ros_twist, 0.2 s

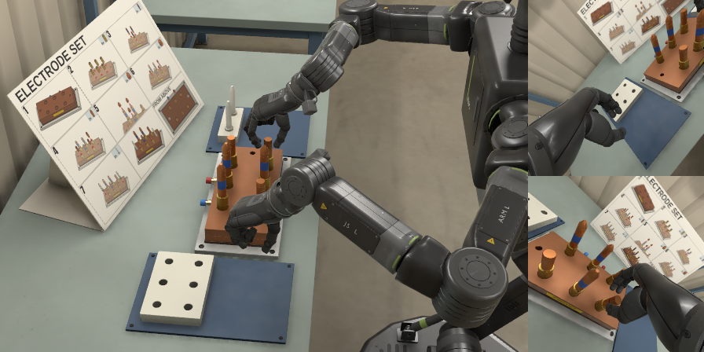R 499 -63 127, 6 -4 -100, 100 0 6, 26, tips 15 26 124, 24 66 125, 7 68 125, -10 41 61, -22 40 56. L 482 323 178, 0 0 -100, -94 34 0, 26, tips 15 -26 125, 23 -67 125, 6 -68 125, -10 -40 66, -22 -39 59. Base. Camera 359 1396 1192, 8 -78 -62, -99 -10 0

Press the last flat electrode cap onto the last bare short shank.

right_twist: {linear: {x: 0.000, y: 0.000, z: 0.000}, angular: {x: 0.00, y: 0.00, z: 0.00}}
right_gripper: {position: 0.028}
right_thumb: {thumb_x: 0.000, thumb_y: 0.000, thumb_z: 0.000}
right_index: {index_x: 0.000, index_y: 0.000, index_z: 0.000}
right_middle: {middle_x: 0.000, middle_y: 0.000, middle_z: 0.000}
right_ring: {ring_x: 0.000, ring_y: 0.000, ring_z: 0.021}
right_little: {little_x: 0.000, little_y: 0.000, little_z: 0.000}
left_twist: {linear: {x: 0.000, y: 0.000, z: 0.000}, angular: {x: 0.00, y: 0.00, z: 0.00}}
left_gripper: {position: 0.026}
left_thumb: {thumb_x: 0.000, thumb_y: 0.000, thumb_z: 0.000}
left_index: {index_x: 0.000, index_y: 0.000, index_z: 0.000}
left_middle: {middle_x: 0.000, middle_y: 0.000, middle_z: 0.000}
left_ring: {ring_x: 0.000, ring_y: 0.000, ring_z: 0.000}
left_little: {little_x: 0.000, little_y: 0.000, little_z: 0.000}
cmd_vel: {linear: {x: 0.000, y: 0.000}, angular: {z: 0.00}}
